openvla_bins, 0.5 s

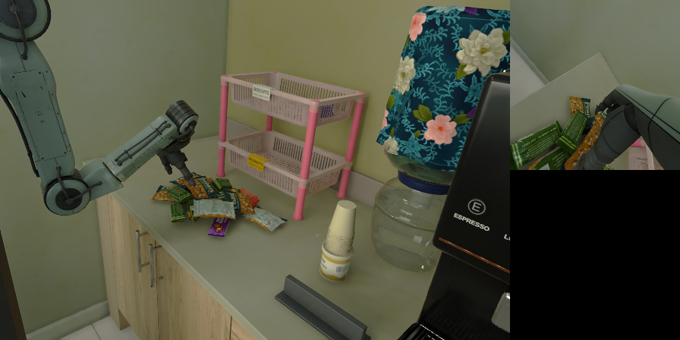R -246 17 1184, 22 80 55, -69 -27 67, 80, tips 19 -13 147, 20 120 150, 8 53 90, -13 48 79. Base. Camera 632, 8 -91 -40

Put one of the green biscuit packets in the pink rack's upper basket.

124 132 130 128 123 125 178 128 128 128 128 128 128 128 128 128 128 128 128 128 128 128
